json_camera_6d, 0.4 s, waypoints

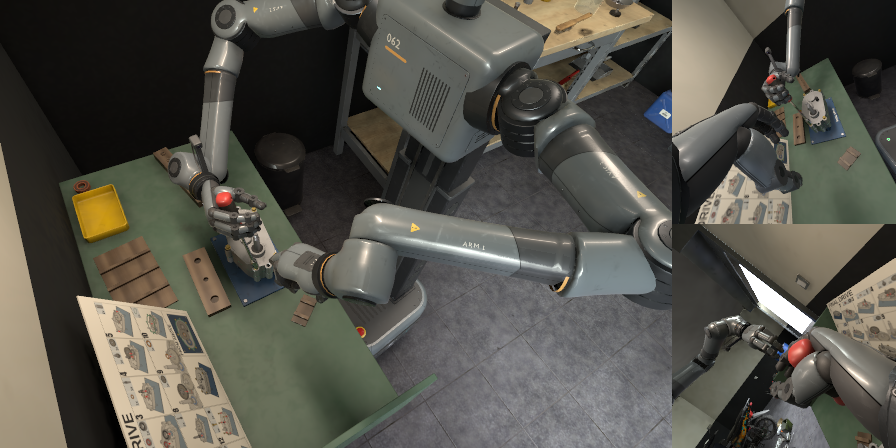R -160 -23 802, 98 16 -11, -19 74 -64, 17, tips 18 29 124, 25 63 125, 6 62 124, -14 62 121. L -55 104 707, -11 56 82, 78 56 -28, 58, tips 17 -10 124, 27 -84 124, 6 -84 124, -13 -40 67. Base. Camera 1807, 10 -57 -82
{"right": {"position": [-0.160, -0.023, 0.802], "rotation": [0.025, -0.648, -0.761, -0.192, 0.744, -0.640], "gripper": 0.017, "thumb": [0.018, 0.029, 0.124], "index": [0.025, 0.063, 0.125], "middle": [0.006, 0.062, 0.124], "ring": [-0.014, 0.062, 0.121]}, "left": {"position": [-0.055, 0.104, 0.707], "rotation": [0.613, -0.613, 0.498, 0.783, 0.557, -0.277], "gripper": 0.058, "thumb": [0.017, -0.010, 0.124], "index": [0.027, -0.084, 0.124], "middle": [0.006, -0.084, 0.124], "ring": [-0.013, -0.040, 0.067]}, "base": [0.000, 0.000, 0.000]}

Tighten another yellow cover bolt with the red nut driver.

{"right": {"position": [-0.136, -0.011, 0.796], "rotation": [0.069, -0.607, -0.792, -0.194, 0.770, -0.607], "gripper": 0.015, "thumb": [0.017, 0.030, 0.123], "index": [0.025, 0.063, 0.124], "middle": [0.006, 0.062, 0.125], "ring": [-0.014, 0.062, 0.120]}, "left": {"position": [-0.055, 0.104, 0.707], "rotation": [0.613, -0.613, 0.498, 0.783, 0.557, -0.277], "gripper": 0.058, "thumb": [0.017, -0.010, 0.123], "index": [0.027, -0.084, 0.124], "middle": [0.006, -0.084, 0.124], "ring": [-0.013, -0.040, 0.067]}, "base": [0.000, 0.000, 0.000]}
